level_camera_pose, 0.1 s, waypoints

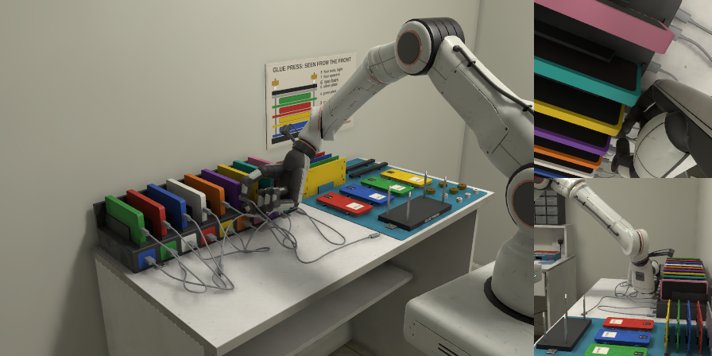R -71 478 1171, -88 14 -46, 17 98 -3, 0, tips 23 52 154, 26 82 157, 9 64 89, -14 61 80, -31 60 72. Base. Camera 572, -1 34 94, 100 2 0
R482620543412514454517598497000t500500500i500500500m500500500r500500500l500500500 B500500500

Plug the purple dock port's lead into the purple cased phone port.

R482620543413513453516599498002t500498499i500502499m500499501r500500499l501499501
